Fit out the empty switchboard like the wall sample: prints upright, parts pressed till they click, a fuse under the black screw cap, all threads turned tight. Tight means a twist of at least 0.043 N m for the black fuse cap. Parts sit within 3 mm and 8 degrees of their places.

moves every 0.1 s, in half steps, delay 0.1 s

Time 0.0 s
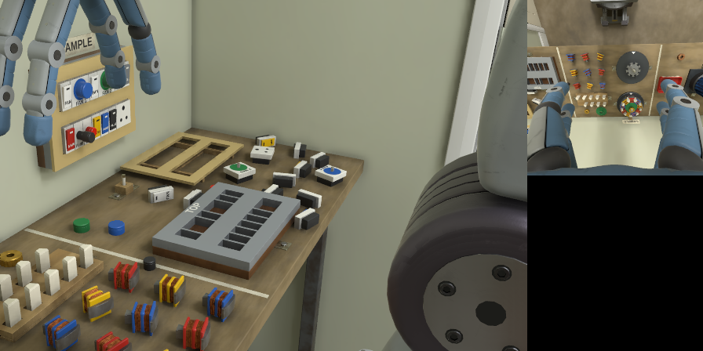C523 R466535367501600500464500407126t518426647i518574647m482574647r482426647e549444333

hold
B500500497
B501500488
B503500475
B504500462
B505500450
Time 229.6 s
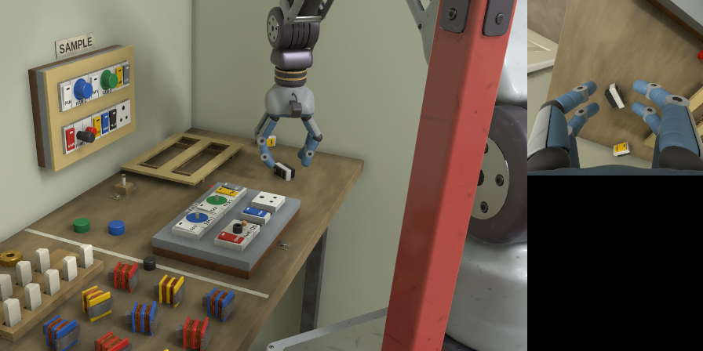C523 R517607522503600502400503495051t518466647i518534647m482534646r482467646e538481454

R482492503506600500500
R484494507508598501500
R484496507508592501500
R490498505506570502500
R494502504504544500500
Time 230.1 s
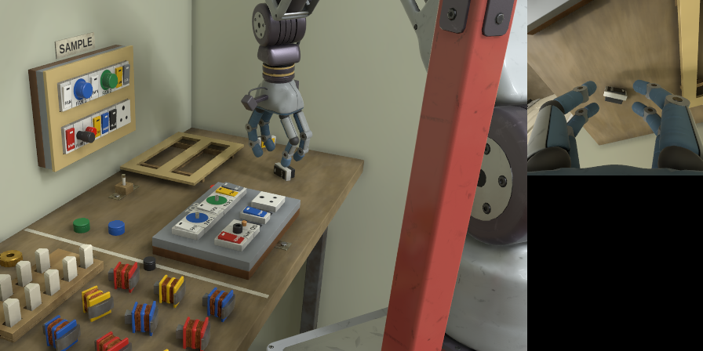C523 R513605523506600504431501572051t518466647i518534647m482534646r482466646e535482453

R498502502502520500500
hold
hold
R500518500500500500500
R500536500500502500500
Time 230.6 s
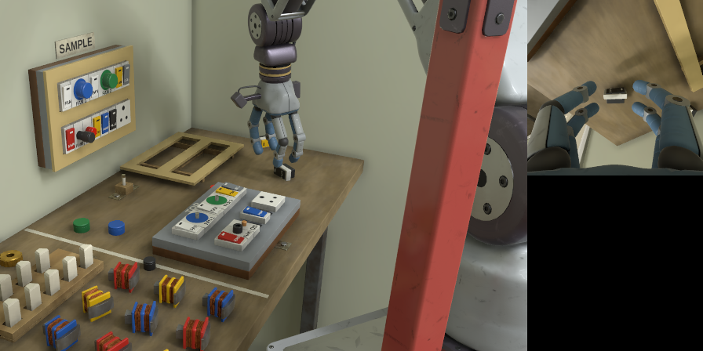C523 R512606524507600505447500585051t518466647i518534647m482534646r482466646e535482454

R500544500
R500538500t500502500i500498500m500499500r500501500
R500528500t500505500i500495500m500495500r500505500
R500520500
R500508500m500496500
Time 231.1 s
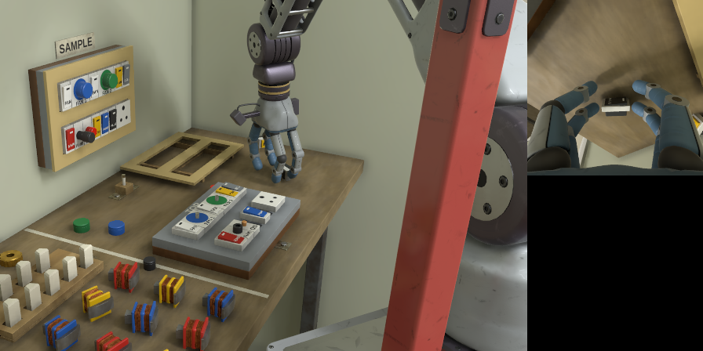C523 R512615524507600505448500585047t518468647i518532647m482533646r482468646e533487457

Rt500508498i500488497m500489498r500511498
Rt500501500i500499500m500498500r500501500
hold
hold
R500484500r500501500
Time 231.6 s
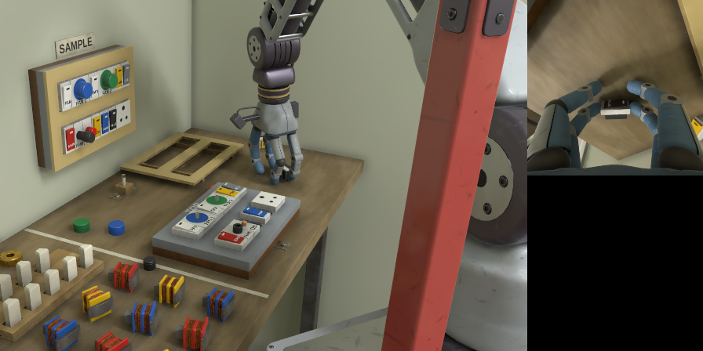C523 R512616524507600505448500585037t518473646i518526646m482529646r482471646e533488458

R500468500498500500500t500499500m500498500r500502500
R502454494490500501500
R501454488478498504500
R504464476463496513500m500498500
R508482467449494522500r500503500
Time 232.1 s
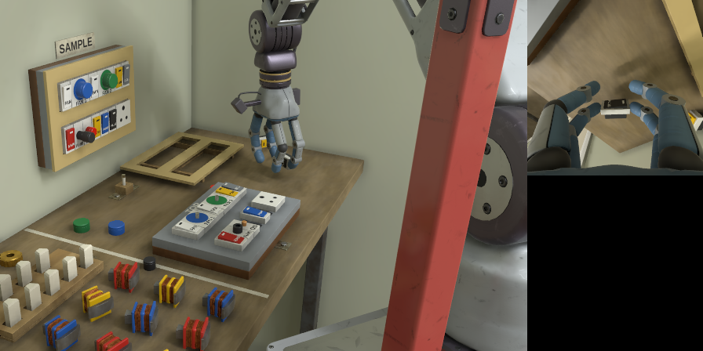C523 R512608522507600497447506585040t518471647i518528647m482529647r482470647e535485456

R509494461444492530500
R509498461447490540500m500497500
R513498463451492548500
R515500463458492555500
R515500463464494561500
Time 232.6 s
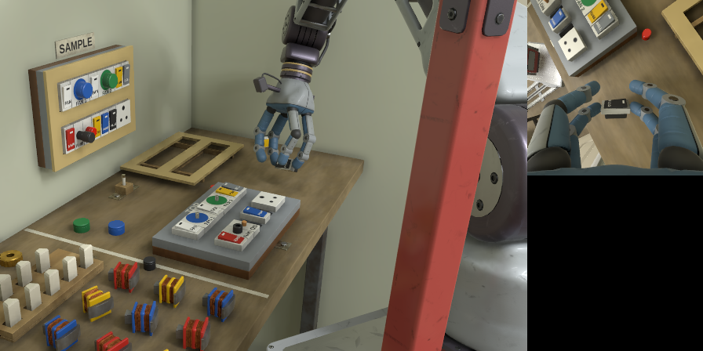C523 R514604512482587454437525573040t518471647i518528647m482529647r482471647e544495466

R515502463470496564500
R516506467478498562500r500503499
R514512471486500553500m500496499
R511516479492502535500
R505518490497502518500r500503499
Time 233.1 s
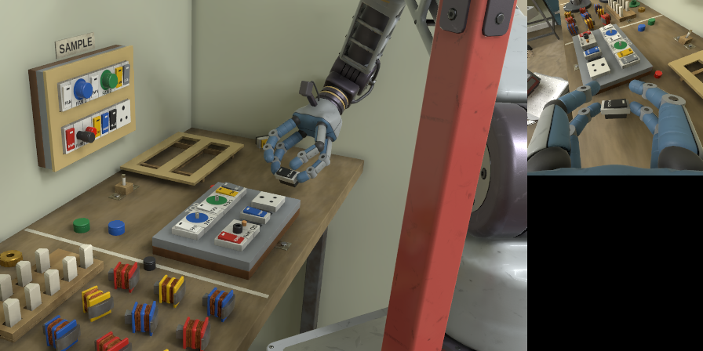C523 R517604502446554435425505566040t518471647i518528647m482529647r482471647e557506474

R502510496498500506500r500504499
hold
Rm500496499
hold
R498502500
R496512498
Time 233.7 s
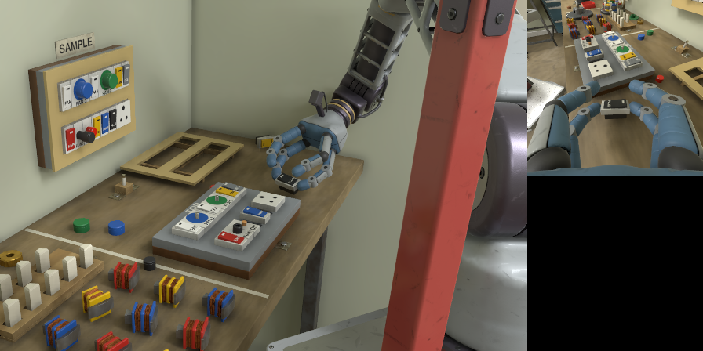C523 R517606501442548435426500567040t518471647i518528647m482529647r482471647e559509475

R494520496500498500500
R496520498
R500514502t500498500i500502500m500498499r500503500
R507508508t500495500i500506500m500502499r500499500
R509506509t500494500i500506500m500504499r500497500
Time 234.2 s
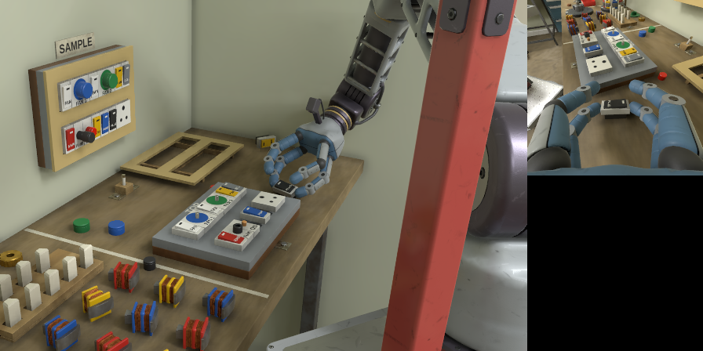C523 R517610501442548434425500566041t518471647i518528647m482529647r482471647e558512476

Rt500496500m500504499r500496500
Rm500504500r500496500
hold
R500500500504500498500
R496498496519500483500m500501501
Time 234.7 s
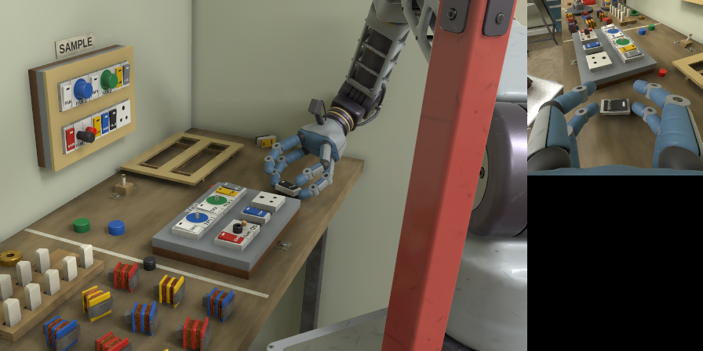C523 R518610502442548434425500566052t518466647i518534647m482534646r482466647e558513477

R491494491534500468500
R487492487543500461500
R489498489547500459500t500502500i500498500m500498500r500502500
R489500489547500457500t500505500i500495500m500495500r500505500
R491500491543500461500t500505500m500495500
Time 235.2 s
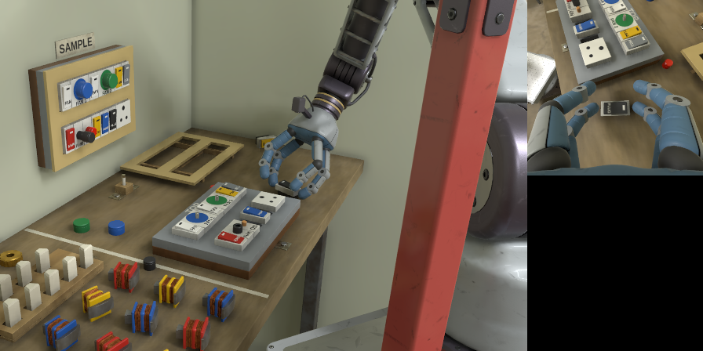C523 R516611500458578453425500566052t518466647i518534647m482535647r482466647e552493466

R494500496528500474500t500505500i500495500m500495500r500505500
R498500500t500505500i500495500m500495500r500505500
Rt500505500i500495500m500495500r500505500
R500498500t500509497i500487496m500486496r500514496
R500490500t500520492i500471488m500468487r500531487
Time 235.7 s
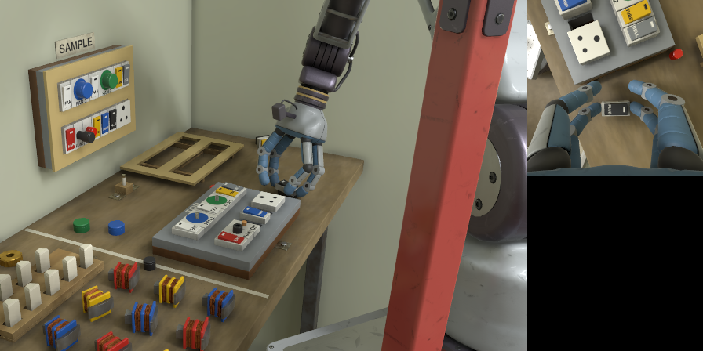C523 R515611500474592471425500566036t518474647i518526647m482530647r482471647e546482457

R500476496500498500500t500526488i500463481m500458479r500542479
R495458482500494500500t500492503i500510504m500496500r500503500
R485448463500488500500m500496501
R474448438500480500500i500521508r500504500
R466458416500474500500m500493500
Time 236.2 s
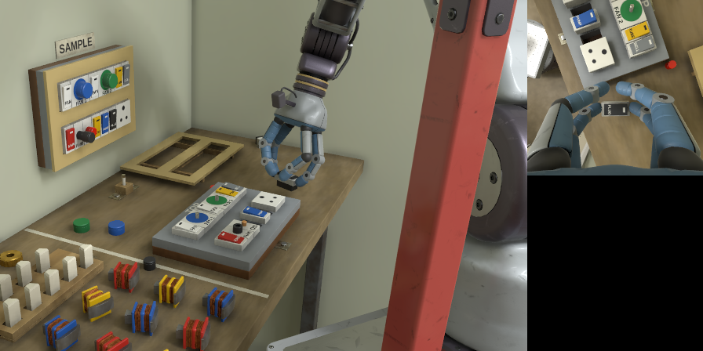C523 R514604496476592470422500563018t518481645i518515644m482529647r482472647e546477452

R463470404500470498500m500492499r500507500
R463484404500470498500m500491498
R466500416498474500500m500491498r500509499
R475512434498480500500m500491498
R485516463498488500500m500490497r500510497
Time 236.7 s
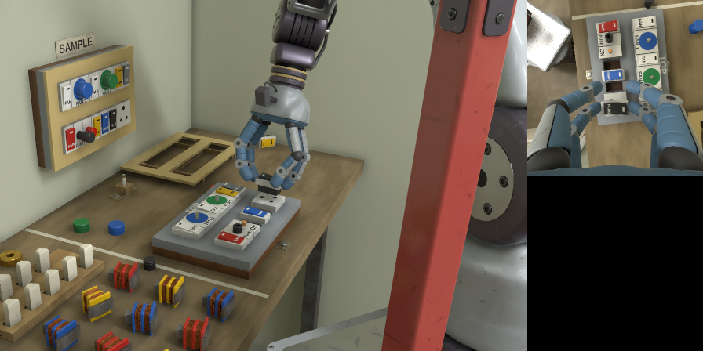C523 R506597473484592465409500542033t518475646i518524646m482528648r482471648e539467439

R495514484r500511497
R500510498500498500500m500489497r500512497
Rm500488497r500512497
Rr500513496
Rm500487496r500514496
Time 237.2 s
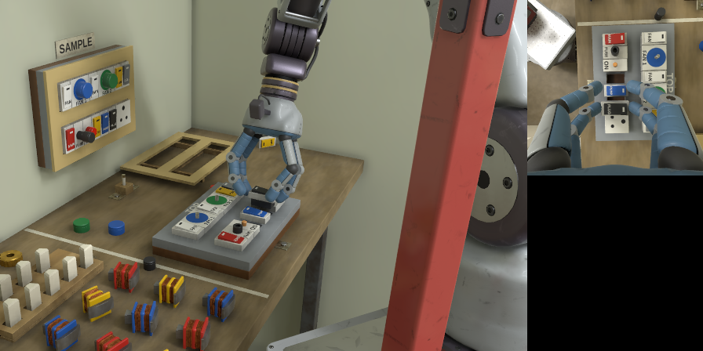C523 R504600468486592464407501537033t518475646i518524646m482528647r482472648e537467438

Rr500514496
R498508498498500500500m500486496r500515496
R494516496496498500500m500485496
R496518496496498500500m500484496r500516495
R498512498
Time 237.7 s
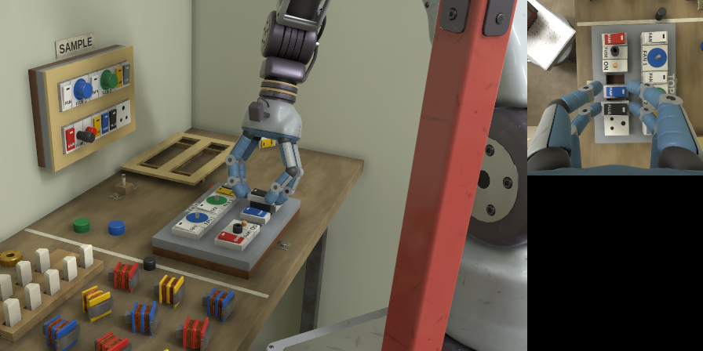C523 R504602467486592463407501536033t518475646i518524646m482528647r482472647e536469440

R500508500m500483496r500517495
R500506500m500482495
R500506500r500518495
R500506500m500481495
R500504500r500519494
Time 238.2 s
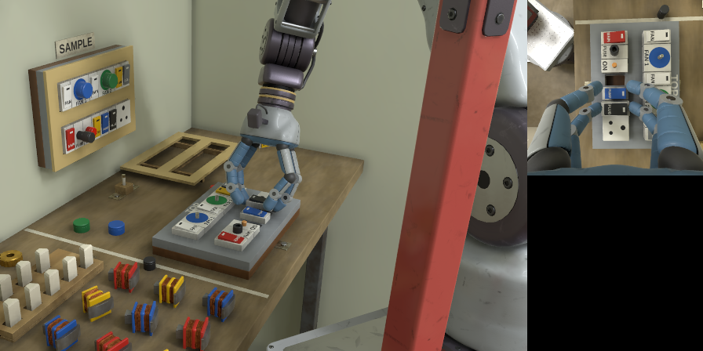C523 R504604467486592462407501536033t518475646i518524646m482528647r482472647e535470441

Rm500480494r500520494
Rm500479494
Rr500520494
Rm500478494r500521494
R500506500
R500510498m500477493r500522493
R500512498m500476493
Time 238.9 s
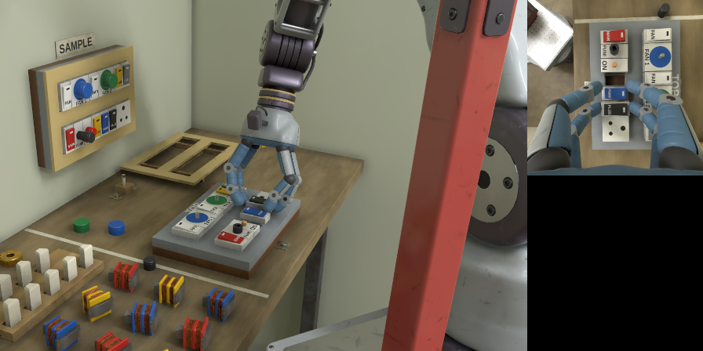C523 R504605467486592462407501536033t518475646i518524646m482528647r482473647e535470441

R500512498r500523493
R500512498m500475492
Rr500524493
R500502500m500474492
R500498502t500497500i500503500m500476493r500522494
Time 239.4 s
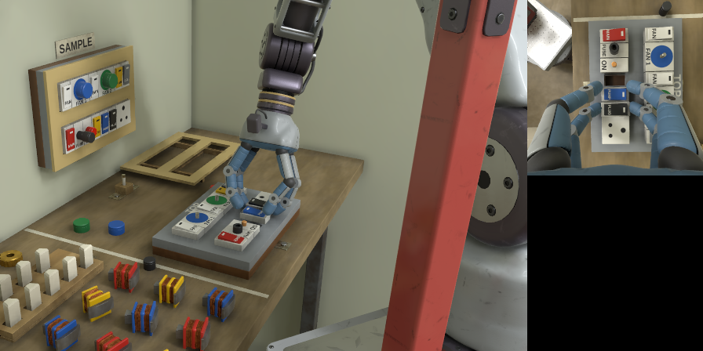C523 R504606467487592462407501536033t518475646i518524646m482528647r482473646e535471442

R500498502t500494500i500507500m500480493r500518494
Rt500491500i500510500m500485494r500514495
Rt500490500i500511500m500490495r500509496
Rt500489500i500511500m500495497r500504497
Rt500493500m500497498r500502498
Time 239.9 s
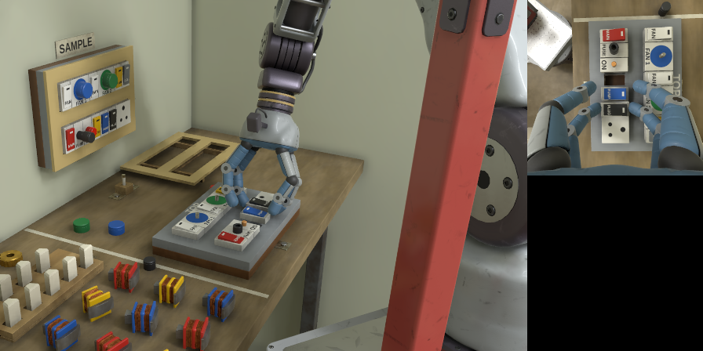C523 R504606467487592462407501536054t518465646i518535647m482528645r482471646e535471442

Rm500500499r500500499
Rm500502500r500498500
Rm500504500r500496500
Rm500506501r500495500
Rm500509501r500492501
Rm500508501r500492501
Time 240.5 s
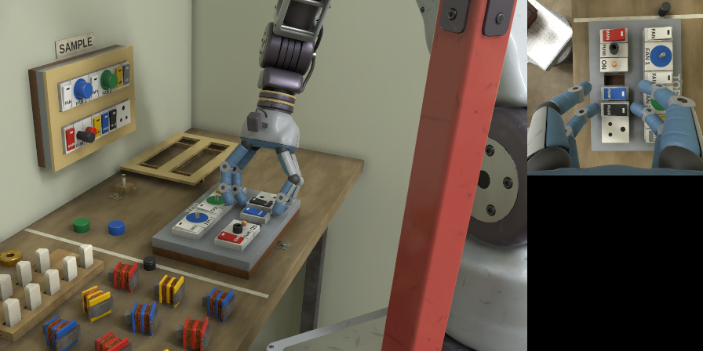C523 R504606467486592462407501536065t518459646i518541646m482532645r482467645e535471442

Rm500506501r500494501
hold
hold
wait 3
R502494500504500502500t500504500i500496500m500496500r500504500
R502486498508500503500t500507500i500493500m500493500r500507500
